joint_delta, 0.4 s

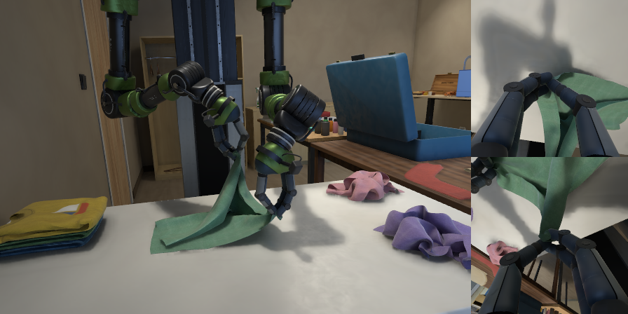R joints -48 -21 128 23 -59 163, 261 77 968, -5 25 -97, -42 -88 -21, 0, tips 0 -5 143, 12 4 146, -12 -2 144. L joints 0 -9 106 38 -83 109, 426 157 870, 0 0 -100, 33 -94 0, 0, tips 0 5 146, 12 -4 146, -12 -7 147. Torso joints 727. Base. Camera 1055 51 1149, -97 3 -24, 4 100 -4

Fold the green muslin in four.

Rt500520488i500482490m500487492 L498500508497496510500t500475485i500518491m500520490 B500500500
